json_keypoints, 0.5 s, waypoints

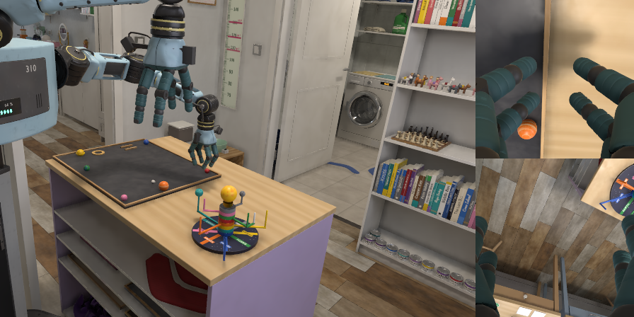R 563 -93 1218, 0 0 -100, 0 100 0, 112, tips 19 -66 131, 19 66 131, -19 66 131, -19 -66 131. L 415 512 873, 0 -1 -100, 93 -38 0, 31, tips 18 23 131, 19 -23 131, -19 -22 131, -19 22 131. Base. Camera 889 -736 1400, -25 90 -35, 95 30 9
{"right": {"points": [562.9, -92.4, 1338.2, 562.6, -158.5, 1218.3, 562.7, -26.8, 1218.1], "thumb": [18.6, -65.8, 131.2], "index": [18.6, 65.7, 131.2], "middle": [-18.6, 65.7, 131.2], "ring": [-18.6, -65.7, 131.2]}, "left": {"points": [415.2, 513.2, 992.8, 438.1, 502.6, 872.8, 391.4, 521.6, 872.8], "thumb": [18.4, 23.4, 130.9], "index": [18.6, -23.3, 131.2], "middle": [-18.6, -22.3, 130.7], "ring": [-18.6, 22.4, 130.9]}, "base": [0.0, 0.0, 0.000]}

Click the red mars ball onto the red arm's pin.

{"right": {"points": [562.9, -92.5, 1338.3, 562.6, -158.5, 1218.4, 562.7, -26.8, 1218.2]}, "left": {"points": [387.9, 601.6, 964.1, 409.7, 590.5, 844.0, 364.4, 612.7, 844.3], "thumb": [18.4, 24.2, 131.0], "index": [18.6, -24.0, 131.2], "middle": [-18.6, -22.8, 130.8], "ring": [-18.6, 22.8, 131.0]}, "base": [-0.1, 0.1, 0.000]}
